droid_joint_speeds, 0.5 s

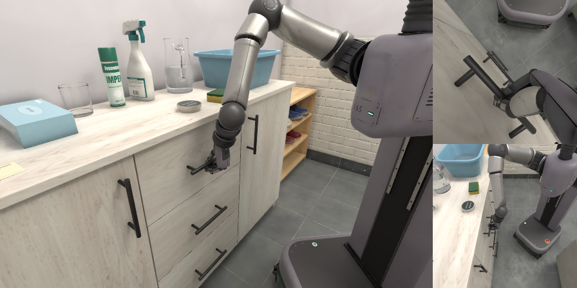R joints 122 13 25 108 90 42 129, 486 -154 656, 59 -59 -54, -38 38 -84, 0, tips 14 36 103, 18 44 106, 6 39 103, -10 43 101. Torso joints 576. Camera 522 487 1025, -9 -90 -43, -99 10 -1

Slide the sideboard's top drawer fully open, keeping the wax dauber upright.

[0.02, -0.07, 0.04, 0.09, -0.03, 0.02, 0.16, 1.00, -0.002, -0.002, 0.003, 0.000, 0.000, 0.000, 0.000, 0.000, 0.000, 0.000, 0.000, 0.000, 0.000]
